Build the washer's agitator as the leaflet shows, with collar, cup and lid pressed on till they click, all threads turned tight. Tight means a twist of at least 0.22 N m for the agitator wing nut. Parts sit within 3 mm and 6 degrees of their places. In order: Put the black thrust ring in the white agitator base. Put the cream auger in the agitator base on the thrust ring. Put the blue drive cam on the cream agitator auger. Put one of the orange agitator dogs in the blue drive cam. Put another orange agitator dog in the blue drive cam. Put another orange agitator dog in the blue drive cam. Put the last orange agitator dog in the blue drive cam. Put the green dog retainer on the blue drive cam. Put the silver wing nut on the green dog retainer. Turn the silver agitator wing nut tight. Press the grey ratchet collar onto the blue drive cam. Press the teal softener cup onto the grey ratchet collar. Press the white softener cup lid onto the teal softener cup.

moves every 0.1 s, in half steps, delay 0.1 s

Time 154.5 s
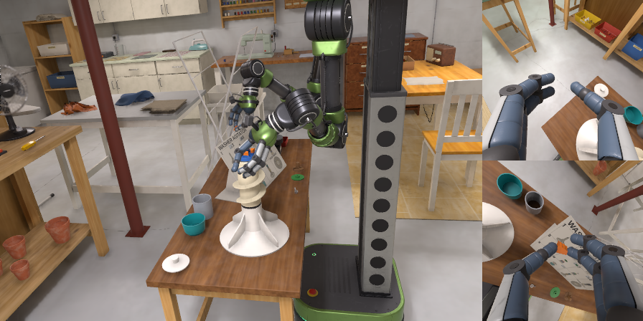C524 R481621607451585518463461584016t500484645i512520647m488513648e567614643 L488607475438564455444504583024t500521646i512480646m488481646e566616551

R472460353481512470500 L504498501
R477458352482510466500
R483456352485510465500
R494460352486508461500
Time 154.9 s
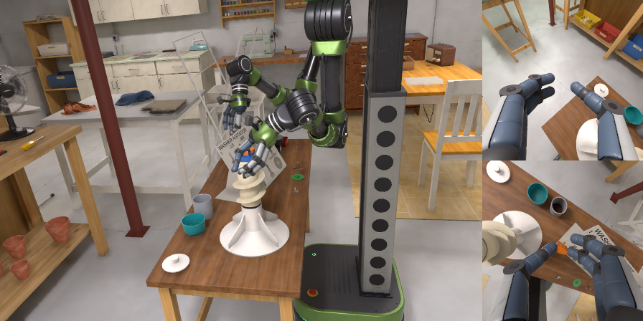C524 R477615584466593512465476590016t500484645i512520647m488513648e550607631 L488607475438564455444504583024t500521646i512480646m488481646e566616551

R506468354488508462500
R522486362490506463500
R537504375492504468500
R542516402494502475500
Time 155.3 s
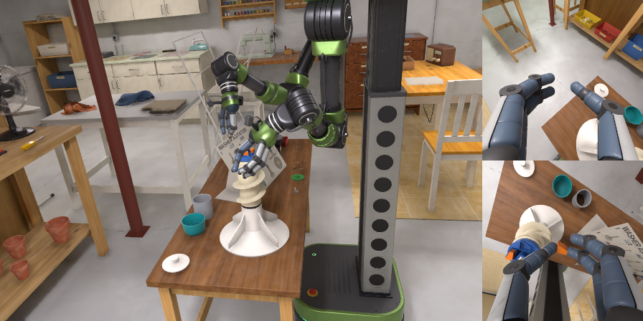C524 R477611560487599507465489593016t500484645i512520647m488513648e539597618 L488607475438564455444504583024t500521646i512480646m488481646e566616551

R538520433496502482500
R526516462
R514508484
hold
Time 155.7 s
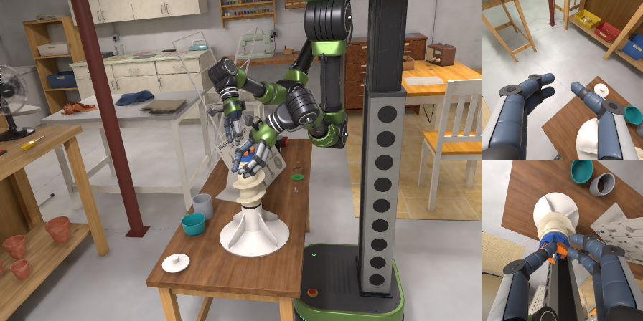C524 R483613547499600505466495594016t500484645i512520647m488513648e537593612 L488607475438564455444504583024t500521646i512480646m488481646e566616551

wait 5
R503498503
hold
hold
hold
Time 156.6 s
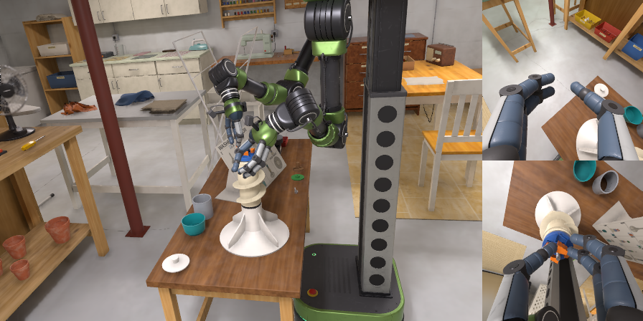C524 R484614546500600505466495594016t500484645i512520647m488513648e538593612 L488607475438564455444504583024t500521646i512480646m488481646e566616551

R504514501503500499500
R504530501505500498500
R504536501
R502530501504500499500
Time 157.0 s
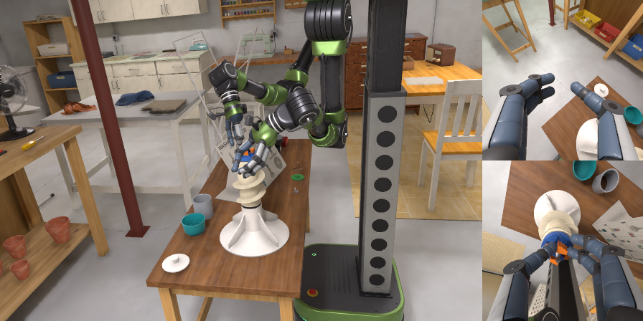C524 R484616546501600506466494594016t500484645i512520647m488513648e538593612 L488607475438564455444504583024t500521646i512480646m488481646e566616551

R502522501
R502518501
hold
hold
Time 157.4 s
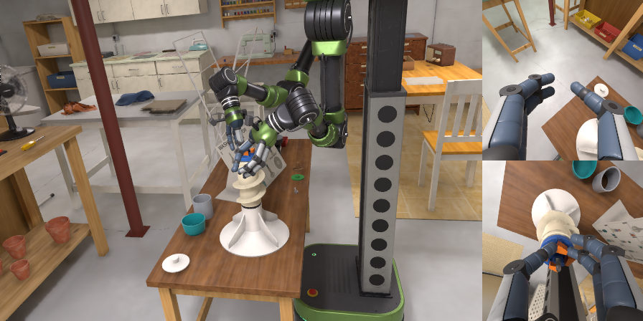C524 R484620546501600508466493594016t500484645i512520647m488513648e539594612 L488607475438564455444504583024t500521646i512480646m488481646e566616551

hold
hold
Rt500495500m500504500
Rt500496499m500503499
hold
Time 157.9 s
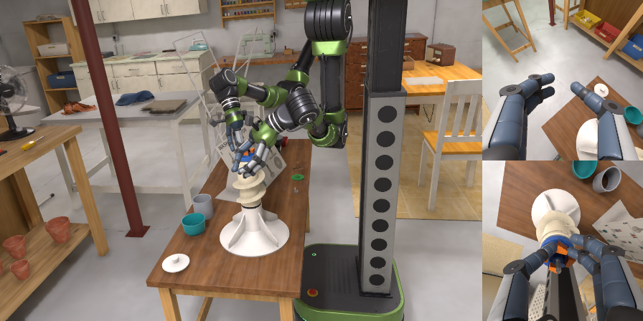C524 R484621546501600508466493594016t500483645i512520647m488513648e539594612 L488607475438564455444504583024t500521646i512480646m488481646e566616551

Rt500496500m500503500
Rt500498501
Rm500502500
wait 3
R503482503
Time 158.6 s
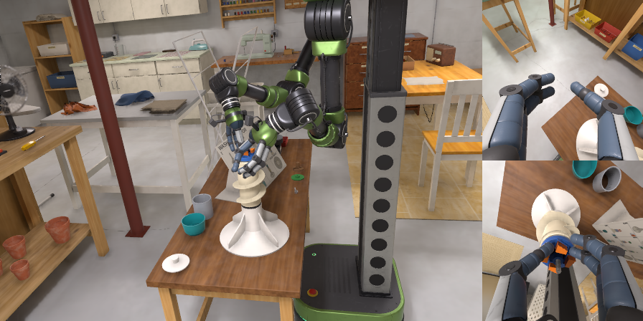C524 R484621546501600508466493594024t500478645i512520647m488517647e539594612 L488607475438564455444504583024t500521646i512480646m488481646e566616551

R503466503
R502450501
R502448501
R502460501
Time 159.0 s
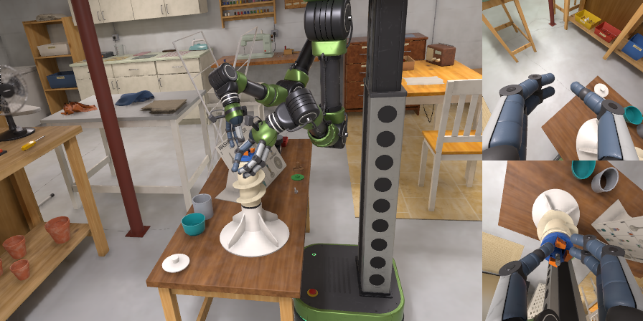C524 R484616546501600508466493594024t500478645i512520647m488517647e538593611 L488607475438564455444504583024t500521646i512480646m488481646e566616551

hold
hold
hold
hold
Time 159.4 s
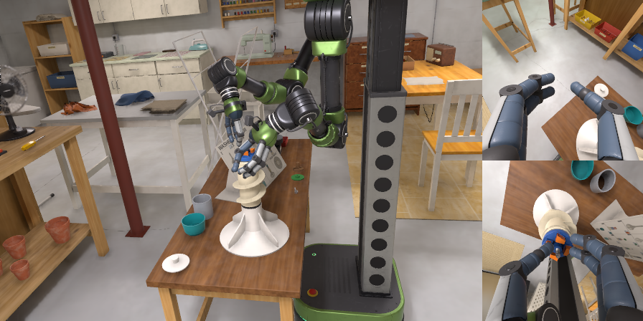C524 R484612546501600508466493594024t500478645i512520647m488517647e537592610 L488607475438564455444504583024t500521646i512480646m488481646e566616551

hold
Rt500497502i500503501m500503501
Rt500484505i500515504m500517504
Rt500468505i500532504m500537504
Rt500458501i500546500m500547500
Rt500462496i500537497m500539496
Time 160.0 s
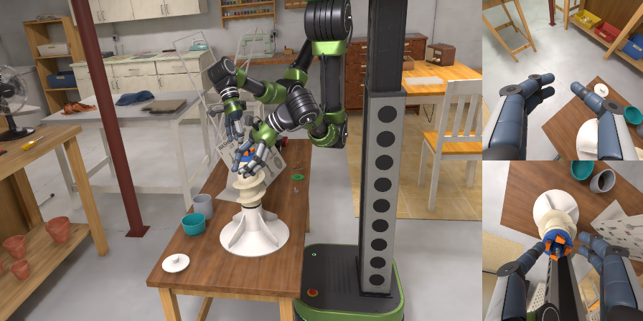C524 R484612546501600508466493594066t500457651i512540651m488540652e537592610 L488607475438564455444504583024t500521646i512480646m488481646e566616551

Rt500475495i500526495m500526495
hold
hold
hold
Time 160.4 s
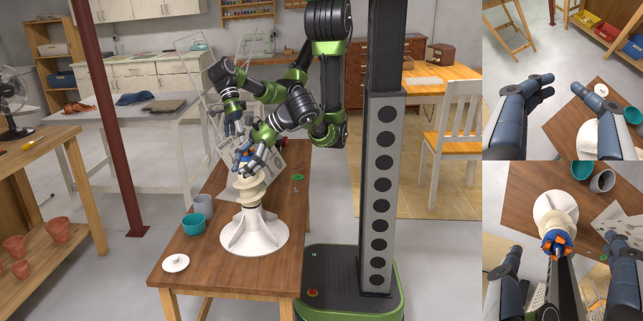C524 R484612546501600508466493594126t500426646i512573647m488573647e537592610 L488607475438564455444504583024t500521646i512480646m488481646e566616551

R506472508496504499500t500508500i500492500m500492500
R510448514493506496500t500511500i500488500m500488500
R507448515493506496500t500511500i500489500
R507466511t500510499i500490499m500490499
Rt500510499i500489499m500490499
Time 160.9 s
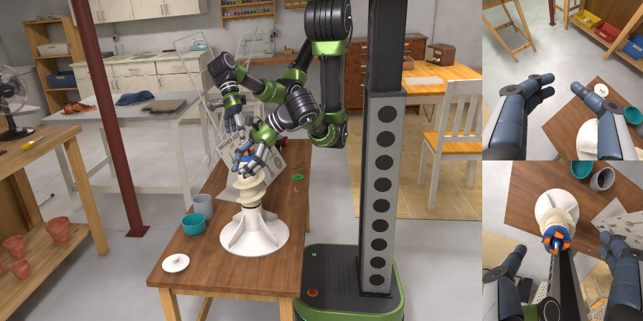C524 R485607548502600505468496595110t500435646i512562647m488563647e536591611 L488607475438564455444504583024t500521646i512480646m488481646e566616551

Rt500510500i500489500m500489500
Rt500511500i500488500m500488500
Rt500512498i500487495m500488497
Rt500511495i500488492m500488493
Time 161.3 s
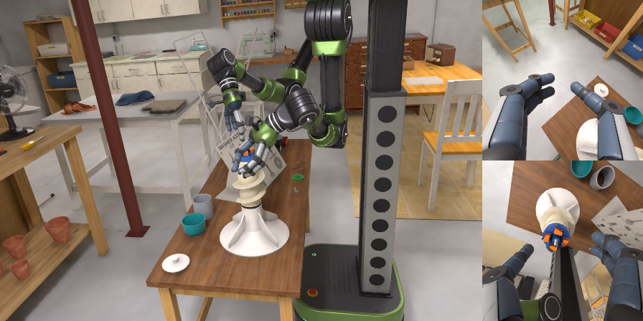C524 R485605548503600505468497595086t500447646i512550647m488551647e535591611 L488607475438564455444504583024t500521646i512480646m488481646e566616551

Rt500512489i500487485m500487487 B495502495
Rt500513486i500488488m500488487 B486506486
Rt500512488i500489492m500489490 B474513474
Rt500511493i500491497m500490495 B463519463
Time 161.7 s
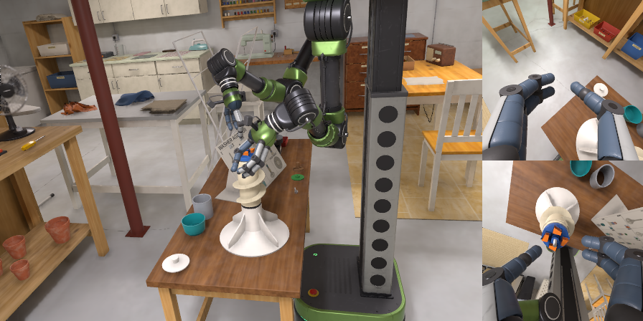C524 R485606549504600504470497595053t500463636i512533634m488534635e538591610 L487607476437564456446504584024t500521646i512480646m488481646e567616550

Rt500508497i500496499m500498498 B454524454
Ri500497500m500496500 B447527447
Rt500502499i500498499 B443529443
Rt500501500i500499500m500499500 B442530441
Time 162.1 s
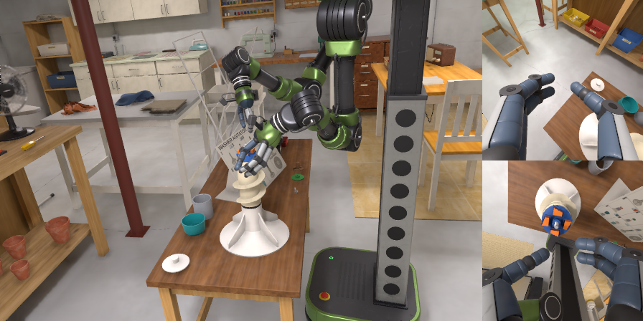C524 R497605549504600504482497598035t500474629i512525631m488527630e556591604 L490606476432564464456504590024t500521646i512480646m488481646e577616540

Rt500501500i500499500m500499500 B443530442
Rm500499500 B446528445
B452525451
B461520460
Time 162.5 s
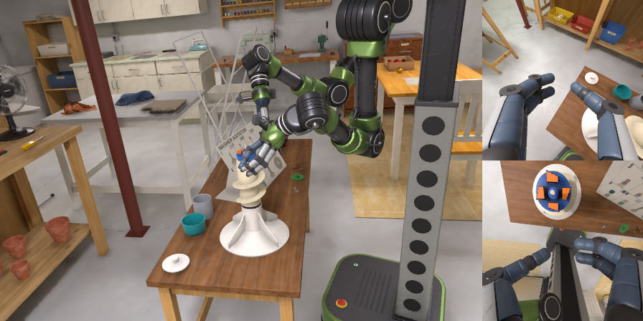C524 R511605548504600504499497600032t500475629i512524631m488525631e578591593 L492607478427564476472504596024t500521646i512480646m488481646e589616526

B470515470
B482509482
hold
hold
